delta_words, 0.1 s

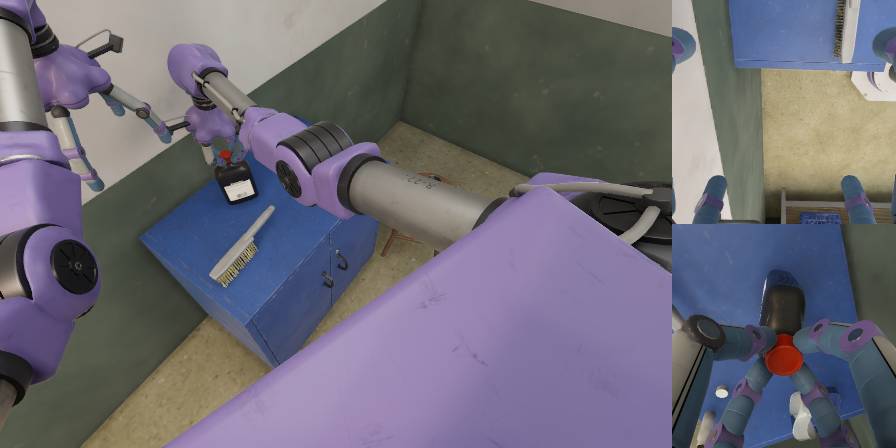R -305 642 677, -6 99 9, 21 -8 97, 28, tips 0 -23 177, 22 3 178, -5 24 178, -24 -2 178. L -441 436 494, 0 100 0, 98 0 18, 190, tips 0 105 179, 105 0 179, 0 -105 179, -105 0 179. Camera 839, 0 82 57, 100 0 0

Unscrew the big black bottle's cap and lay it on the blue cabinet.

R left 3 up 8 near 3 tipnear 1 cw 21 tipleft 2 close 15t500520488i469499480m503466478r533500478 L right 0 close 6t500497500i496500500m500504500r504500500
